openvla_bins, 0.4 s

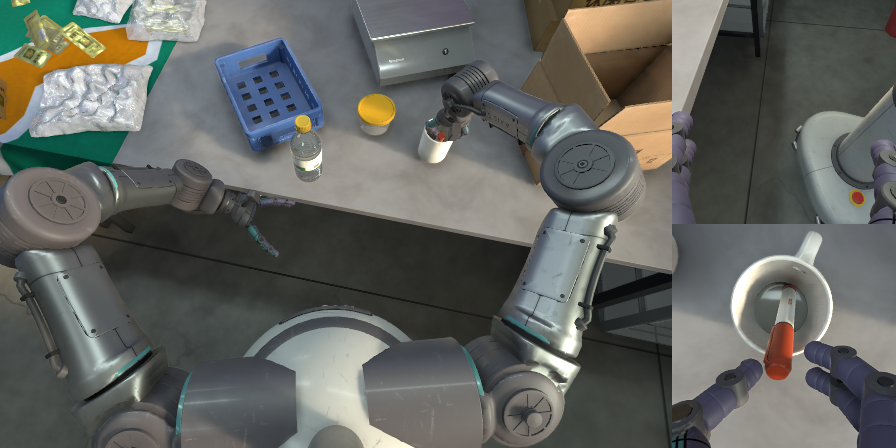R 208 -176 712, 8 12 99, 99 6 -8, 21, tips 0 -16 96, 8 15 97, -8 16 97. L -98 5 665, 80 39 46, -22 90 -38, 83, tips 0 50 96, 8 -49 97, -8 -49 97. Camera 697, 0 -40 -92

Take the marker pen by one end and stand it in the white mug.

121 135 71 128 128 128 158 128 117 128 128 139 128 128 139 128 128 128 128 128 128 128 255 128 128 128 128 128 128 128 128 128
